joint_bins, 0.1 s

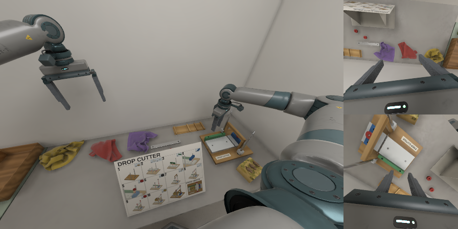R joints 66 83 -75 109 84 -82 11, 466 -548 1016, 0 0 -100, -26 96 0, 52. L joints 106 20 -87 74 -77 102 -124, 682 99 1285, 0 0 -100, 0 100 0, 128. Torso joints 836. Base. Camera 131 -42 1571, 68 -35 -64, -46 -89 0

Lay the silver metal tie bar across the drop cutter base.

127 119 127 128 124 127 123 104 128 128 128 128 128 128 128 255 128 128 128 128
